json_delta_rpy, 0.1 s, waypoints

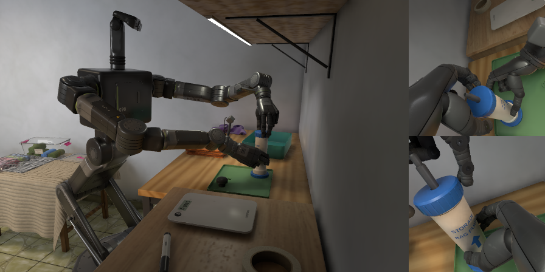R 624 200 77, 9 82 -56, 99 -11 0, 41, tips 14 17 124, 24 73 125, 6 73 125, -10 43 56, -22 42 51. L 623 211 187, -1 -1 -100, -67 75 0, 62, tips 15 -8 124, 24 -85 125, 6 -85 125, -9 -40 63, -21 -39 56. Base. Camera 1054 -819 437, -55 80 -24, 82 57 1

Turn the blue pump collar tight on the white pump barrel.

{"right": {"position": {"x": 0.4, "y": -0.4, "z": -0.8}, "rotation": {"roll": 0.3, "pitch": 0.3, "yaw": 0.4}, "grip": 0.27, "thumb": {"thumb_x": 1.5, "thumb_y": 32.9, "thumb_z": -9.0}, "index": {"index_x": -2.5, "index_y": -17.7, "index_z": -4.8}, "middle": {"middle_x": -0.4, "middle_y": -14.9, "middle_z": -4.8}, "ring": {"ring_x": -0.3, "ring_y": -0.5, "ring_z": 0.1}, "little": {"little_x": 1.0, "little_y": -1.7, "little_z": 1.8}}, "left": {"position": {"x": -0.4, "y": -2.4, "z": -0.3}, "rotation": {"roll": -0.5, "pitch": -0.1, "yaw": 28.0}, "thumb": {"thumb_x": 0.4, "thumb_y": -0.4, "thumb_z": 0.0}, "index": {"index_x": 0.0, "index_y": -1.3, "index_z": -0.1}, "middle": {"middle_x": 0.0, "middle_y": -0.7, "middle_z": 0.0}, "ring": {"ring_x": 0.0, "ring_y": 0.0, "ring_z": 2.0}, "little": {"little_x": 0.2, "little_y": 0.0, "little_z": 2.2}}, "base": {"forward": 0.2, "left": 0.5, "turn_left": 0.0}}
